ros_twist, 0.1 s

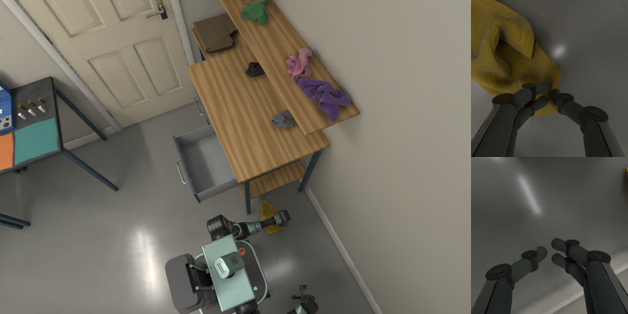R 412 -241 266, 13 23 -97, 32 91 26, 5, tips 0 -12 145, 12 11 146, -12 10 146. L 497 215 80, 0 0 -100, 75 -67 0, 0, tips 0 8 146, 12 -8 147, -12 -9 147. Base. Camera 138 -121 2148, 10 43 -90, 93 -36 -6

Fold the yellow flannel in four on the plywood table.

right_twist: {linear: {x: 0.004, y: 0.000, z: 0.074}, angular: {x: 0.00, y: 0.00, z: 0.00}}
right_gripper: {position: 0.005}
right_thumb: {thumb_x: 0.000, thumb_y: 0.000, thumb_z: 0.000}
right_index: {index_x: 0.000, index_y: 0.000, index_z: 0.000}
right_middle: {middle_x: 0.000, middle_y: 0.000, middle_z: 0.000}
left_twist: {linear: {x: 0.001, y: 0.000, z: 0.066}, angular: {x: 0.00, y: 0.00, z: 0.00}}
left_gripper: {position: 0.000}
left_thumb: {thumb_x: 0.000, thumb_y: 0.000, thumb_z: 0.000}
left_index: {index_x: 0.000, index_y: 0.000, index_z: 0.000}
left_middle: {middle_x: 0.000, middle_y: 0.000, middle_z: 0.000}
cmd_vel: {linear: {x: 0.000, y: 0.000}, angular: {z: 0.00}}
